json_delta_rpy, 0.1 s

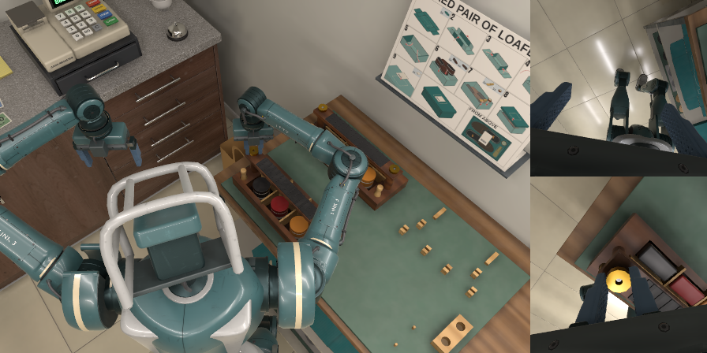R 522 -121 162, 0 0 -100, 5 -100 0, 27. L 356 216 344, 0 0 -100, 0 -100 0, 110. Base. Camera -295 -151 1254, 55 0 -83, -1 -100 0

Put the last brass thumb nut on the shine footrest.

{"right": {"position": {"x": 0.4, "y": -0.1, "z": -0.6}, "rotation": {"roll": 0.0, "pitch": 0.1, "yaw": -11.5}, "grip": 0.00}}
